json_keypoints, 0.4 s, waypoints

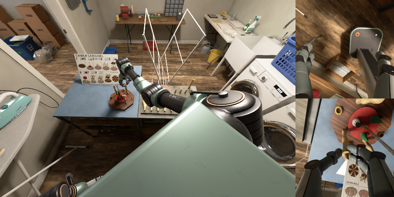R 691 -251 973, 19 1 -98, 16 99 4, 8, tips 0 -12 145, 12 13 146, -12 13 147. L 226 256 924, 0 4 -100, -3 -100 -4, 126, tips 0 75 145, 12 -74 147, -12 -74 147. Base. Camera 110 -44 1597, 45 -35 -82, -61 -79 0
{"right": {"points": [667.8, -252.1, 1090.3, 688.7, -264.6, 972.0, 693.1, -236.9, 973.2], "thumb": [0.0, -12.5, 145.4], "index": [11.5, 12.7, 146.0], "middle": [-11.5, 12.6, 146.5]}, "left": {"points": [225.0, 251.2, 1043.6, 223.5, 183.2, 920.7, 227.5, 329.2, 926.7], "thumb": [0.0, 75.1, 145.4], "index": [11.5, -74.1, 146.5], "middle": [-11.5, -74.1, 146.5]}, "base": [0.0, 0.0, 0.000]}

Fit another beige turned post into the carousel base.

{"right": {"points": [669.5, -249.9, 1087.5, 689.7, -260.1, 969.2, 692.8, -240.4, 969.7], "thumb": [0.0, -5.9, 143.0], "index": [11.5, 7.8, 144.3], "middle": [-11.5, 6.6, 144.4]}, "left": {"points": [225.0, 251.5, 1043.5, 223.6, 183.4, 920.6, 227.5, 329.3, 926.6]}, "base": [0.1, 0.1, 0.000]}
